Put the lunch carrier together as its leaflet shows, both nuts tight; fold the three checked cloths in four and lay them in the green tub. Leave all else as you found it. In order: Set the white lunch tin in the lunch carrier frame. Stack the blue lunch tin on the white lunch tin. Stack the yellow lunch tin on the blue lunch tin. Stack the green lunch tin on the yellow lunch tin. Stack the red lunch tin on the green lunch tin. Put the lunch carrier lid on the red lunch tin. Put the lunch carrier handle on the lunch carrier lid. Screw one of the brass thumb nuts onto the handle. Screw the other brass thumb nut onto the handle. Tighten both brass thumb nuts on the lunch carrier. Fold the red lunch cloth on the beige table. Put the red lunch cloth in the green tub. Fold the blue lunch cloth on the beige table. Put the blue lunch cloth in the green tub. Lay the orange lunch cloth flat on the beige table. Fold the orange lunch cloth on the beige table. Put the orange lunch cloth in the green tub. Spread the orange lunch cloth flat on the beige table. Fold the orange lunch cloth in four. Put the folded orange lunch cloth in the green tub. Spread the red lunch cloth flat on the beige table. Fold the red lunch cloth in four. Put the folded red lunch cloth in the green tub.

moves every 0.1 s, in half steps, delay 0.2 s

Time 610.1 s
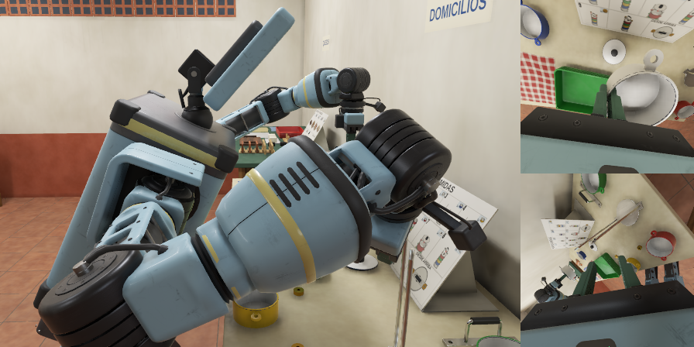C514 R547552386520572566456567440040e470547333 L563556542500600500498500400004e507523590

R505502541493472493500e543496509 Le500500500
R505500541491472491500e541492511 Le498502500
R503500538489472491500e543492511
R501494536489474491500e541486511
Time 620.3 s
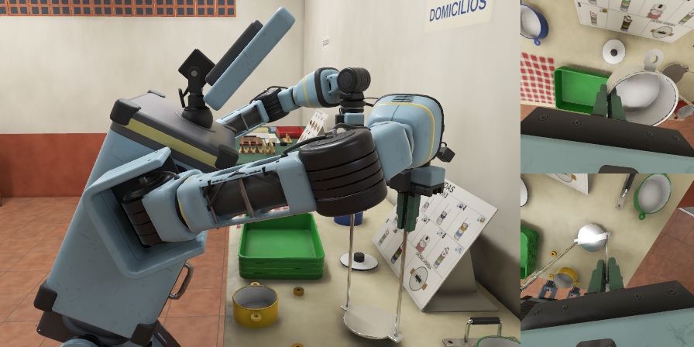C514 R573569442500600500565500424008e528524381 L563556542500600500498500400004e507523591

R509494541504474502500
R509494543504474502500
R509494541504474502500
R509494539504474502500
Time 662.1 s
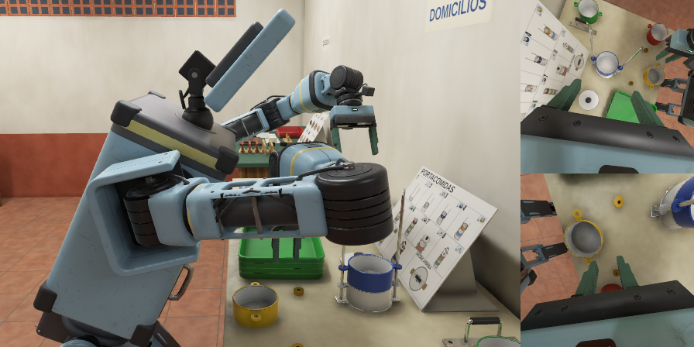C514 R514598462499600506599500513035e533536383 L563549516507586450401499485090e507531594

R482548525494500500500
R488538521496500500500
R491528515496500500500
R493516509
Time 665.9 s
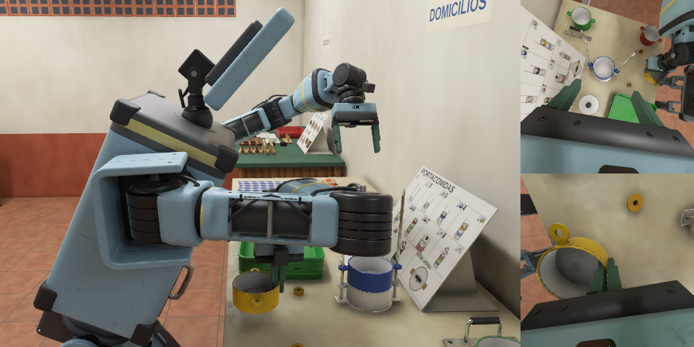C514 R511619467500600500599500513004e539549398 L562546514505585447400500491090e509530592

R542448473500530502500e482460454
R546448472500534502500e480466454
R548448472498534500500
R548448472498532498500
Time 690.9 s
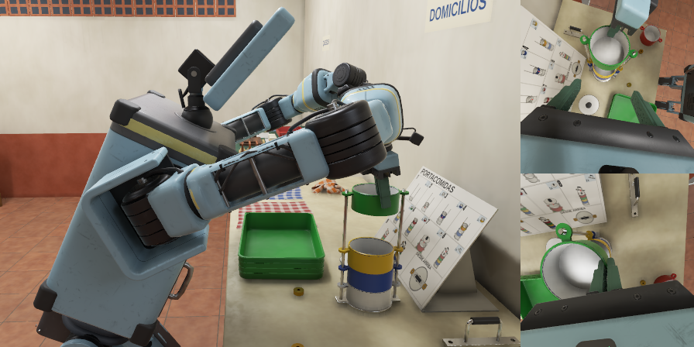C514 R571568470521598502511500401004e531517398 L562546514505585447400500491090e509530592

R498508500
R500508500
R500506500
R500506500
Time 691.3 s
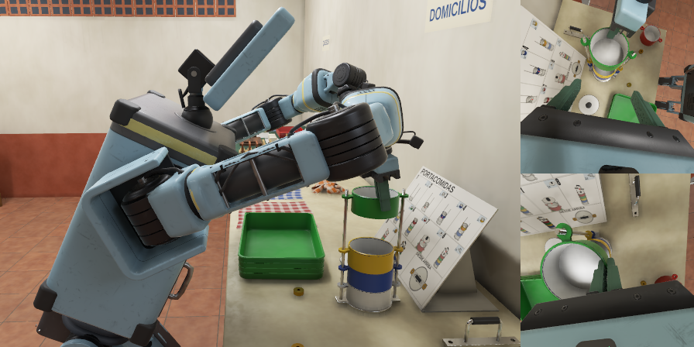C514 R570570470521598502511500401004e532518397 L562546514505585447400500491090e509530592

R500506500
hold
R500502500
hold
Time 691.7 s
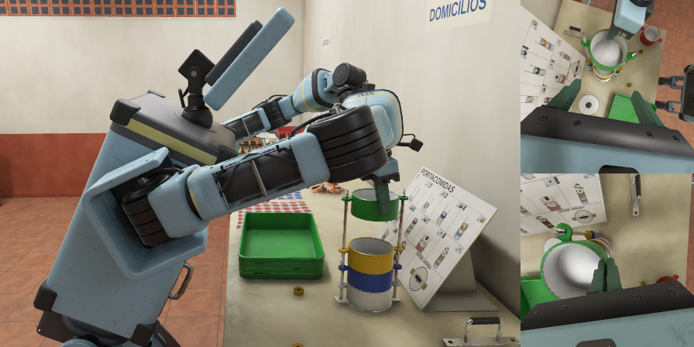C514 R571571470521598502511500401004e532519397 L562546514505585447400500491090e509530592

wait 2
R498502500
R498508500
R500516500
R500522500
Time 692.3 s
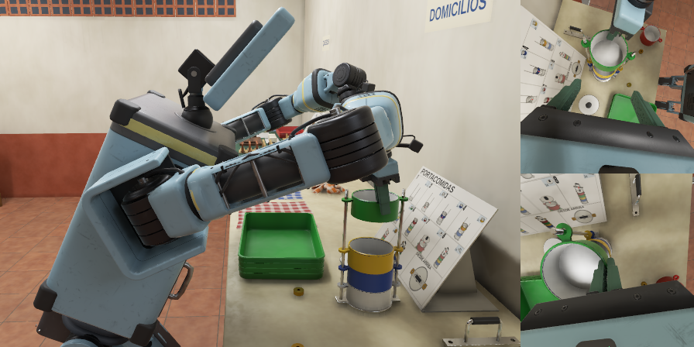C514 R570572470521598502511500401004e532519397 L562546514505585447400500491090e509530592

R500528500e502506498
R500534500
R500536500
R500536500
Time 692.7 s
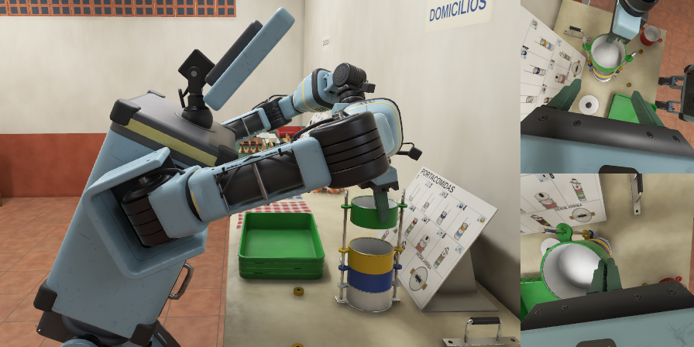C514 R570576470521598502510500401004e533521397 L562546514505585447400500491090e509530592

R500534500
R498534500
R500530500
R500524500
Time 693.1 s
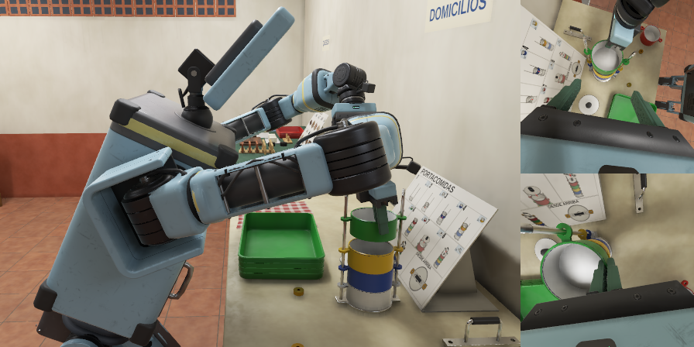C514 R570585470521598502511500401004e534525397 L562546514505585448400500491090e509530592

R500520500
R500514500
R500510500
R500508500
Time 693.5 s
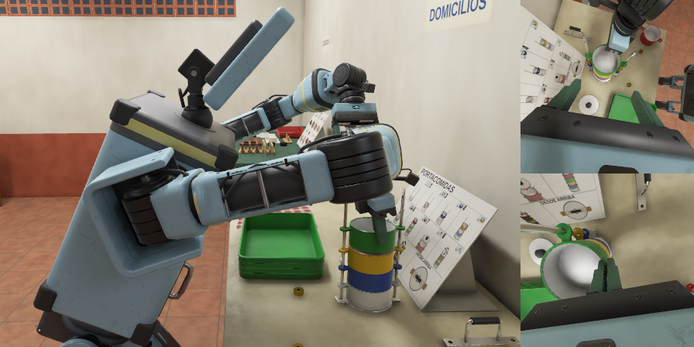C514 R571590470521598502511500401004e535527397 L562546514505585448400500491090e509530592

R500506500
R500506500e500496504
R500506500
hold
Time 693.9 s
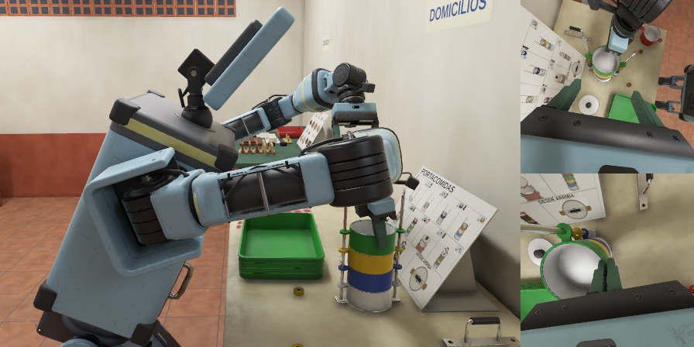C514 R571592470521598503511501401004e535529397 L562546514505585448400500491090e509530592

R500506500
hold
hold
R500504500498500500524
R500502500
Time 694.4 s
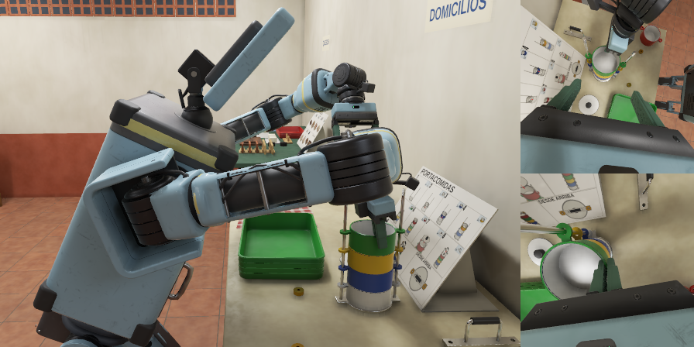C514 R571592470521598503511501401004e535528397 L562546514505585448400500491090e509530592

hold
hold
hold
hold
R500496500
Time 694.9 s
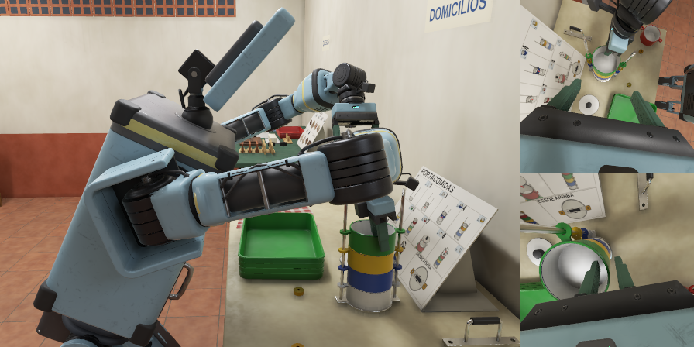C514 R571592470521598502511500401028e535528397 L562546514505585447400500491090e509530592

R500490500
R500482500
R500474500
R500466500
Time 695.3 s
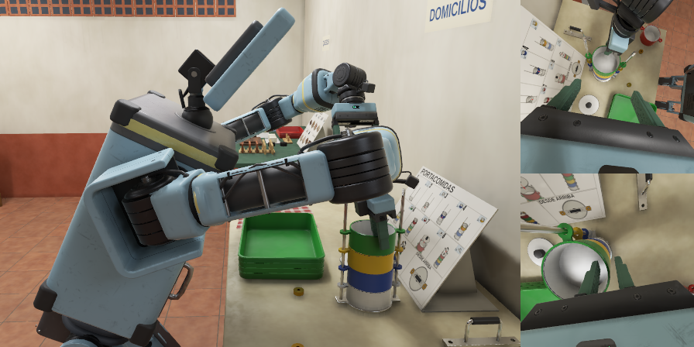C514 R571590470521598502511500401028e535527397 L562546514505585447400500491090e509530592

R500462500
R500460496
R501464492
R502472480e489480485
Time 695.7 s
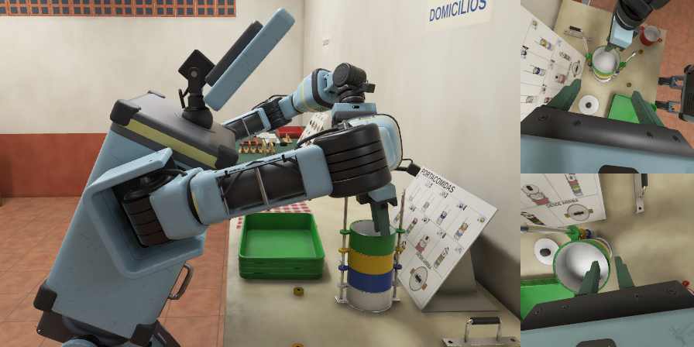C514 R571583470521598502511500401028e534525397 L562546514505585447400500491090e509530592

R505478468e488486475
R504486454e487496463
R504494444
R504494448
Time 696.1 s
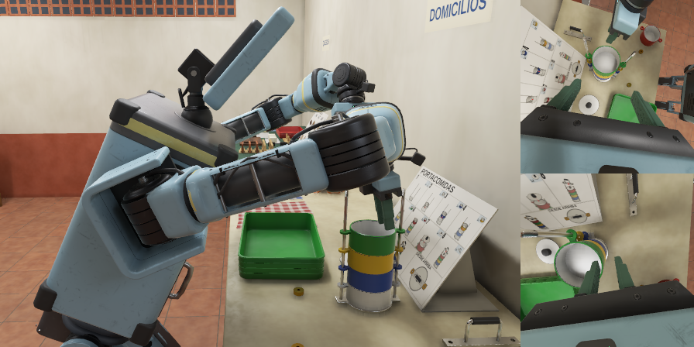C514 R571577465521598502511500401028e532521393 L562546514505585447400500491090e509530592

R503496458
R502498472
R501498482
hold
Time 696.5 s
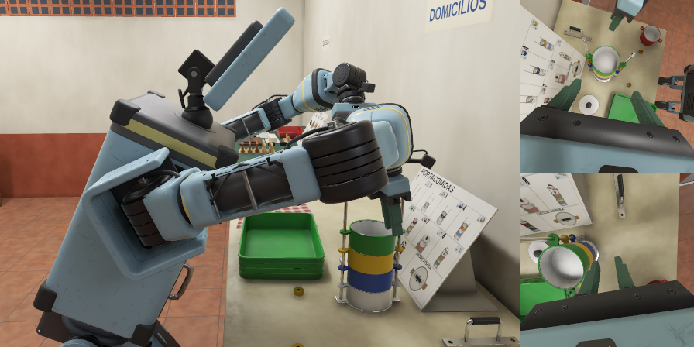C514 R572576454521598502511500401028e528522383 L562546514505585447400500491090e509530592

R500500498
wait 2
R494504494
R485510485500502504506
R472518470499506508500
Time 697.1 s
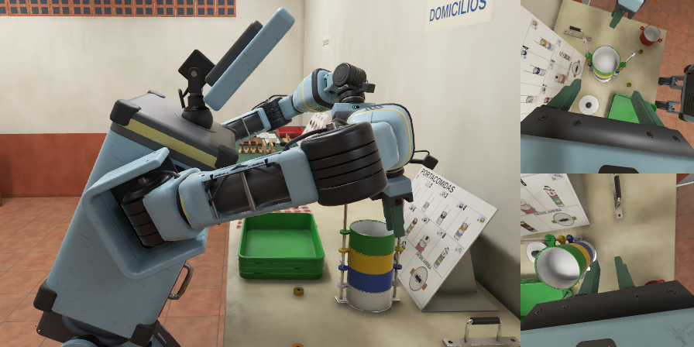C514 R572576453521598502511500401028e528522382 L562546514505585447400500491090e509530592

R461528459499508510500
R452534448501508512500e476516448
R444538441501508514500e469514441
R443540437501510514500
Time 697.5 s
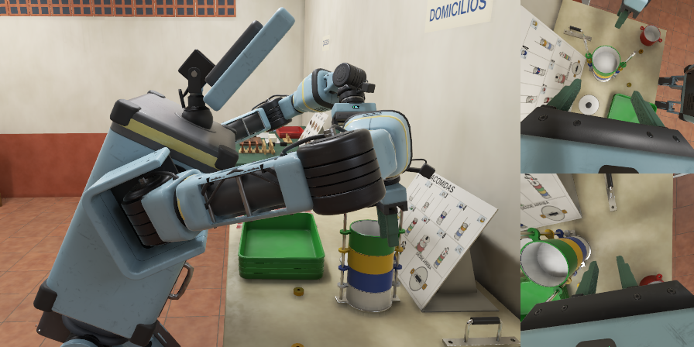C514 R565581445515599501507500400034e524525373 L562546514505585447400500491090e509530592

R441540439501510516500
R441540439501510516500
R443538439499510516500
R443538439499510514500
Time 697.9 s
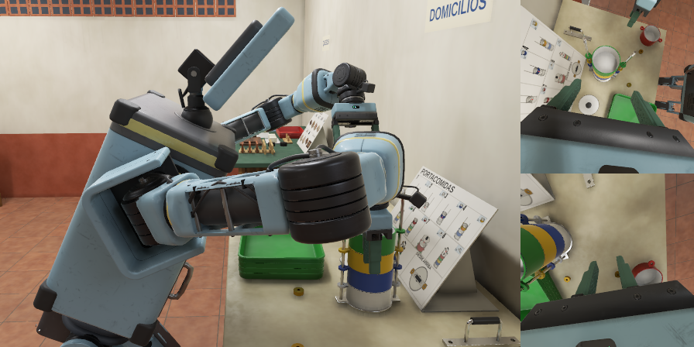C514 R554589434506600502500502400034e519529363 L562546514505585447400500491090e509530592

R443540439501510514500
R443538439501510516500e448528452
R444536441501508516500e447524458
R444536441499508514500e443526457
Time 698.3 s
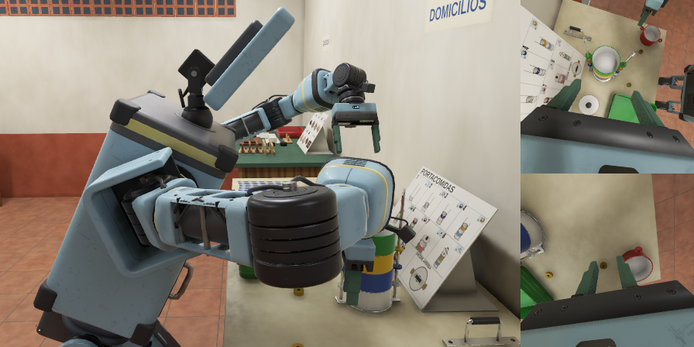C514 R539599419494600502491502400034e506537349 L562546514505585447400500491090e509530592

R442538441499510514500
R444536443501508512500
R448530448501506510500
R453522454500504506500
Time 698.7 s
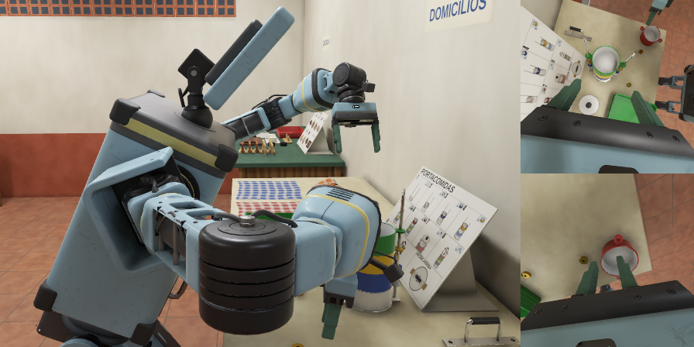C514 R529606407485599503485501401034e496542342 L562546514505585447400500491090e509530592

R459518459
R465516465
R468512471
R478508480
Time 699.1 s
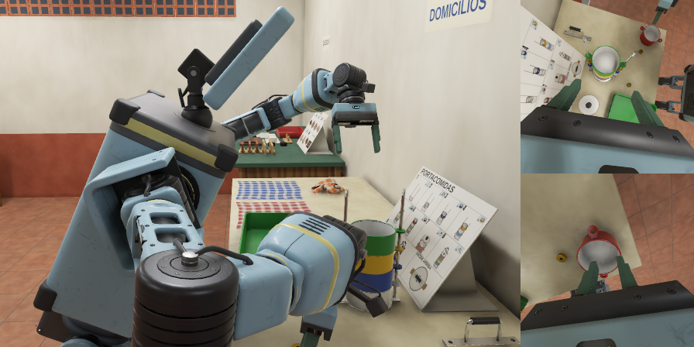C514 R518611397480598504482500402034e482548335 L562546514505585447400500491090e509530592

R489504487
R494502494
hold
hold
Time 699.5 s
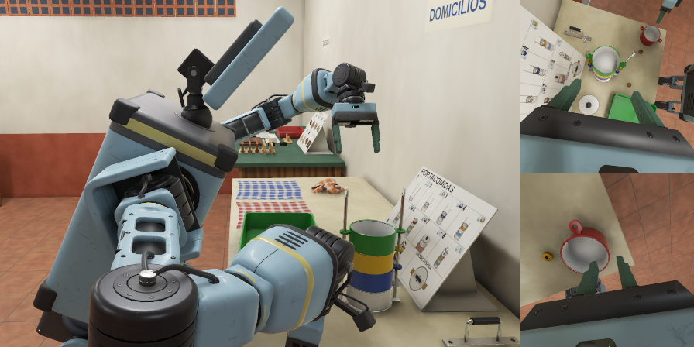C514 R513613392480598504482500402034e474551333 L562546514505585447400500491090e509530592

hold
R500504500
R498510502500500500492
R494520502
R494528502
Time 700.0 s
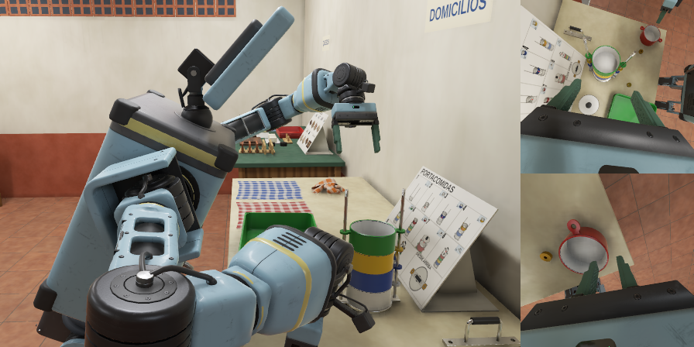C514 R513614392480598504482500402034e473551333 L562546514505585447400500491090e509530592

R492534501
R492538501
R494538500500502500500
R496538500
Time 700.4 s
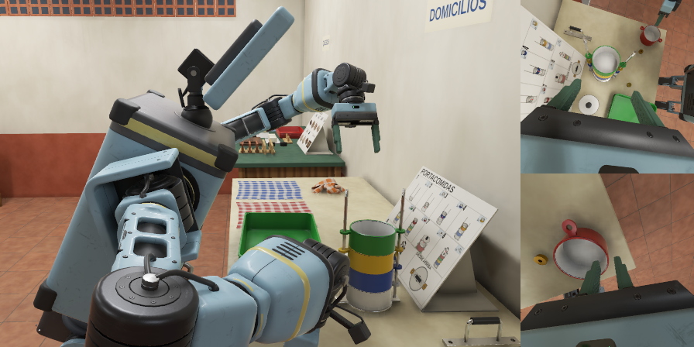C514 R511621392480598504482500402026e474552333 L562546514505585448400500491090e509530592

R496536502500500500500
R496530500
R498520500
R498512500
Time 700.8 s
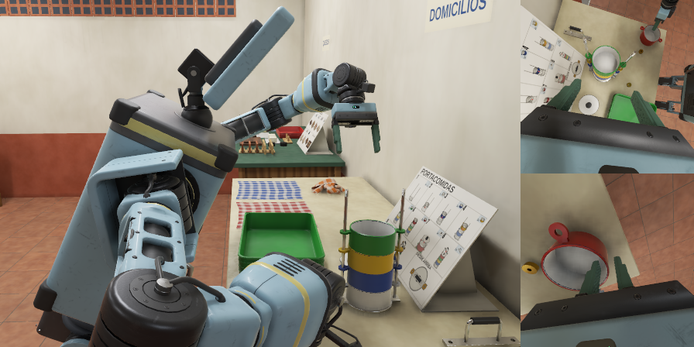C514 R510628393480598504482500402026e475553334 L562546514505585448400500491090e509530592

hold
hold
R500500500500500500474
hold
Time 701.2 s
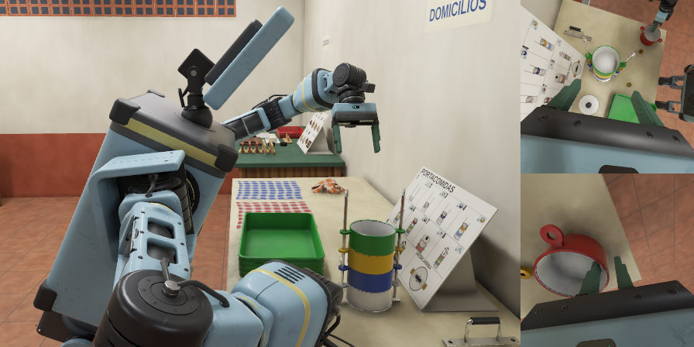C514 R510631392480598504482500402026e475553334 L562546514505585447400500491090e509530592

hold
hold
hold
hold
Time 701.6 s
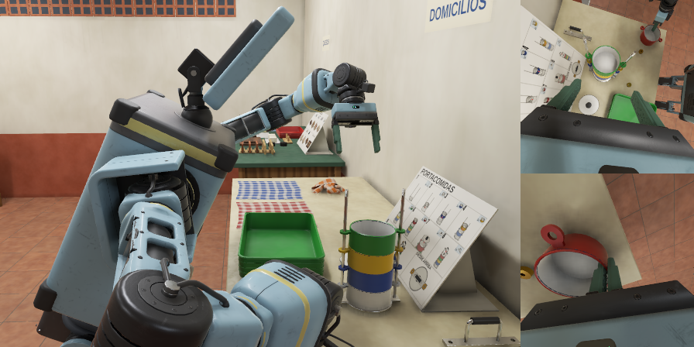C514 R510631392480598503482500402004e475553334 L562546514505585447400500491090e509530592

R502498500
R502494502
R504488502
R504482502
R510474505
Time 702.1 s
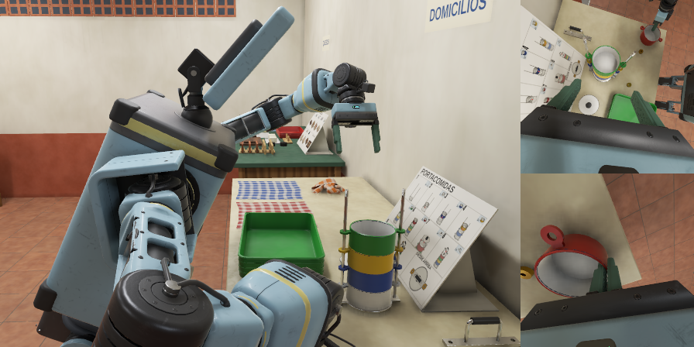C514 R510630392480598503482500402004e476553334 L562546514505585447400500491090e509530592

R517470507
R529466512
R539462517
R543460519e543480511
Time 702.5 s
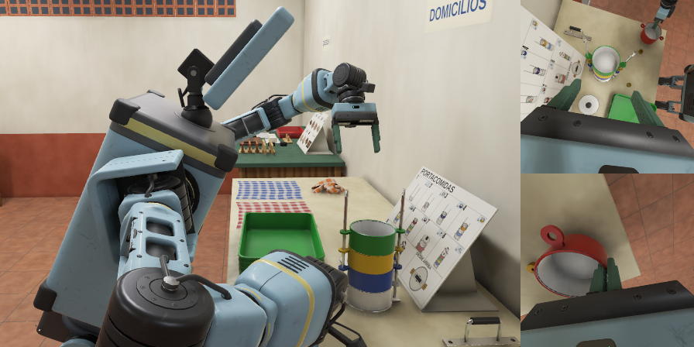C514 R512625393480598503482500402004e477552334 L562546514505585447400500491090e509530592

R545458520e545476516
R545458520e543474515
R545458520
R546456524500498500500
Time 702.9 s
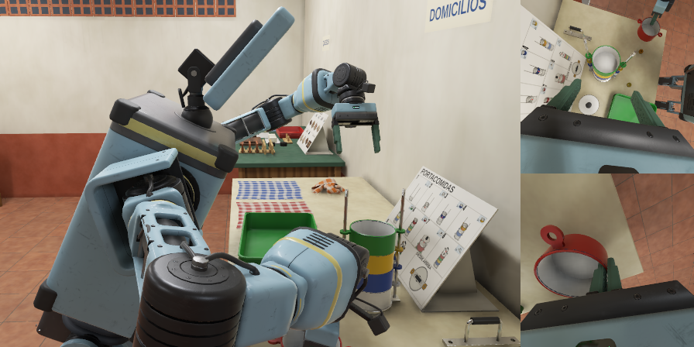C514 R523616398480598503482500402004e488547338 L562546514505585448400500491090e509530592

R546454528500496500500
R546452530500494500500
R546452532500492500500
R543450536500492500500
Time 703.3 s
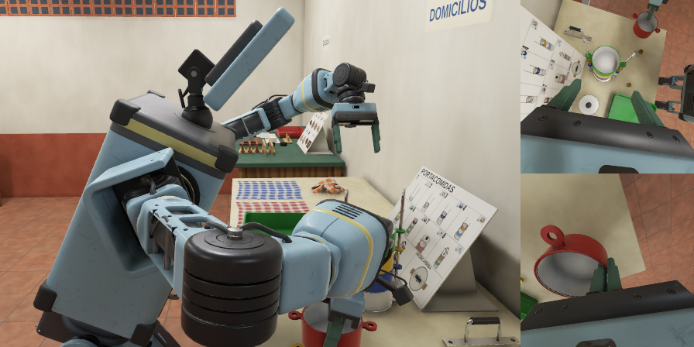C514 R532606403479598503484500401004e498541343 L562546514505585448400500491090e509530592

R545448538500490500500
R545448536500490500500e543464540
R543448534500490500500
R543448534500492498500
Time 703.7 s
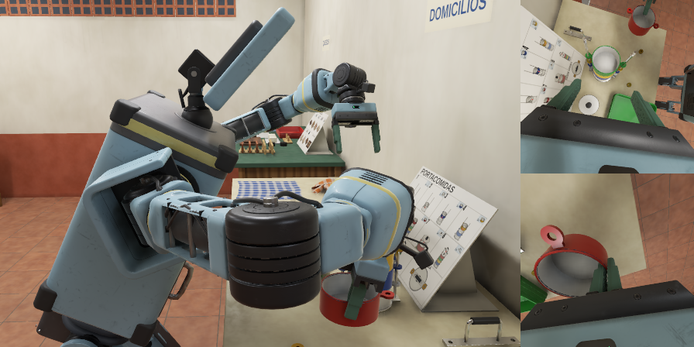C514 R542594411479598501491499400004e508535351 L562546514505585448400500491090e509530592

R543450536500492498500
R543450536500490500500
R545448538500490500500
R543448536500490500500
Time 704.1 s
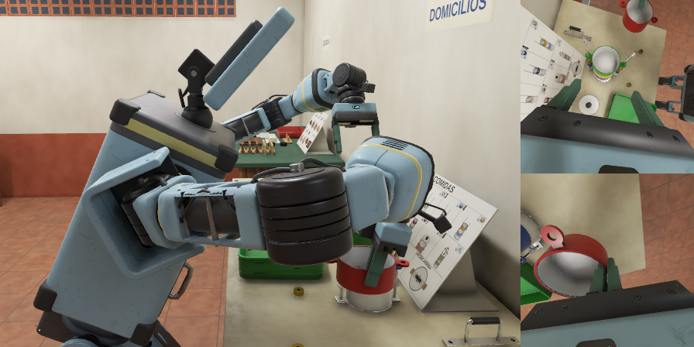C514 R552583419479598500498499400004e516529361 L562546514505585448400500491090e509530592

R543448536498490500500
R543450536498490500500e528472556
R545448538500490500500e525470560
R541450537500492498500
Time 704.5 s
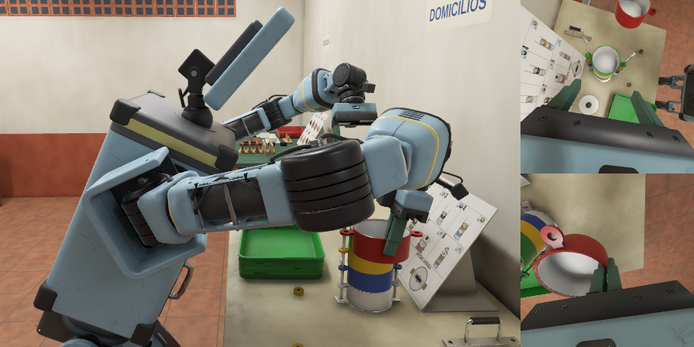C514 R560573425479598497504498400004e522525369 L562546514505585448400500491090e509530592

R535456539500492498500
R525464542500494500500
R516472545500496500500
R506480549
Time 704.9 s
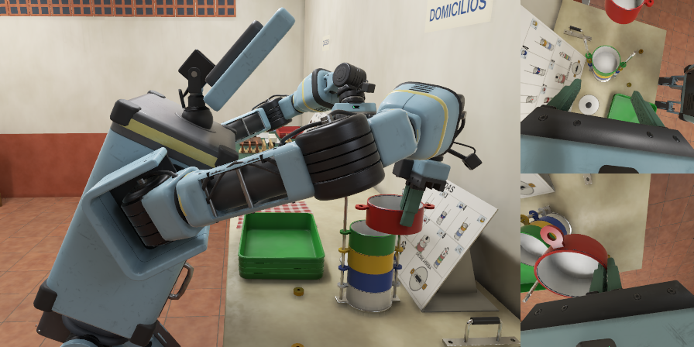C514 R570561435479598496512498401004e528519385 L562546514505585448400500491090e509530592

R500486552
R496488554e507488541
R496488554e507488543
R496490552e509494543
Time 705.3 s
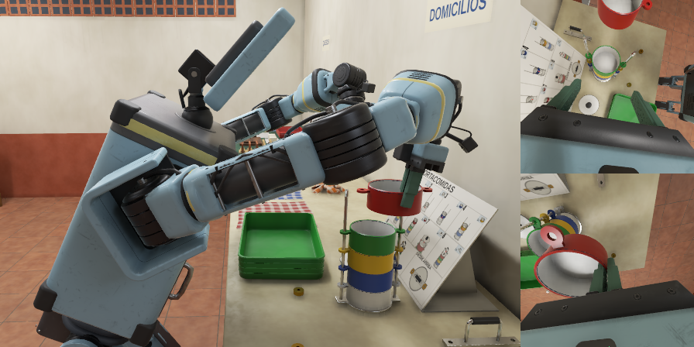C514 R571557444480598495513498401004e530517393 L562546514505585448400500491090e509530592

R496494552e507496543
R494496548e505494539
R494500546
R497504544
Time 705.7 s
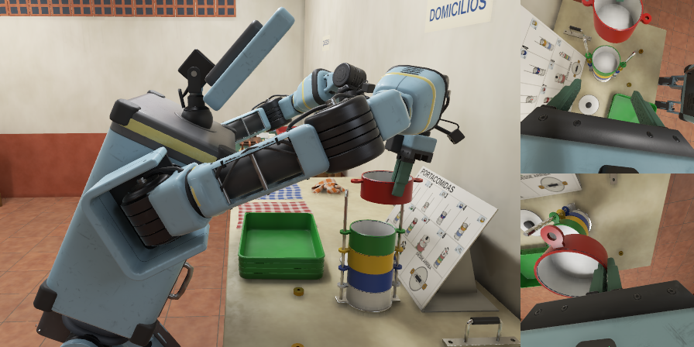C514 R570555457480598495513498401004e532515404 L562547514505585448400500491090e509530592

R497508542
R497508534
R498512526
R499516516
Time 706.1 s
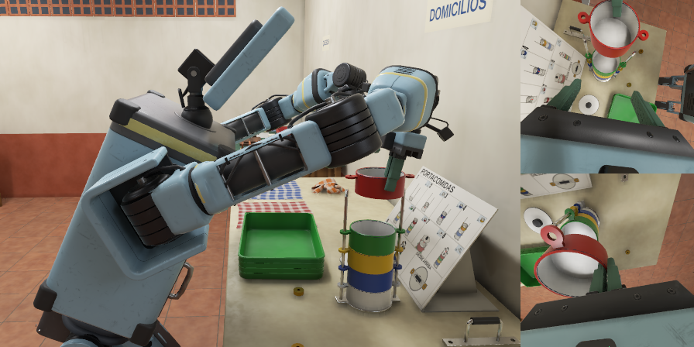C514 R569556466480598495513498401004e533516410 L562546514505585448400500491090e509530592

R499518508
R500518502
R500516500
R500510500
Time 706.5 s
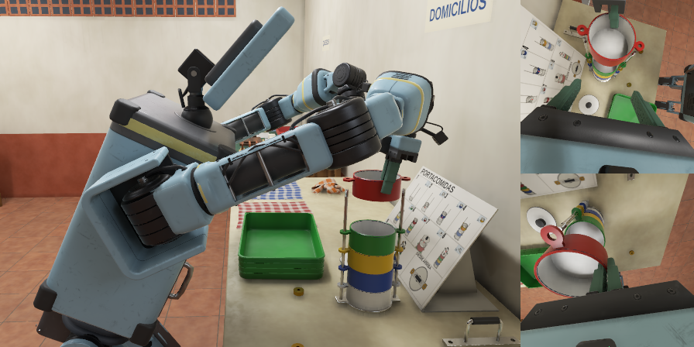C514 R569560470480598495513498401004e534518412 L562546514505585448400500491090e509530592

R500504500
hold
R500500500
hold
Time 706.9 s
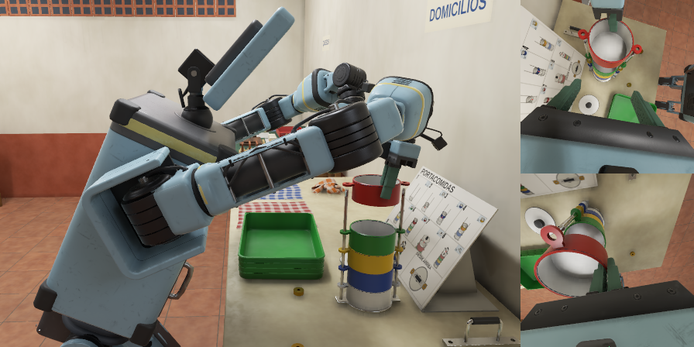C514 R569562470480598495513498401004e534519412 L562546514505585447400500491090e509530592

hold
R500500500
hold
R500504500
R500506500502500500500
R500506500
R500506500502500500500
R498506502
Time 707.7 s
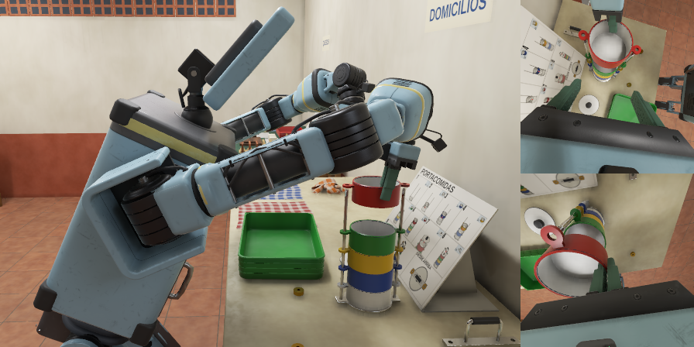C514 R569563470480598496513498401004e534519412 L562546514505585447400500491090e509530592

R500506502502500500500
R500504500e498496498
hold
hold
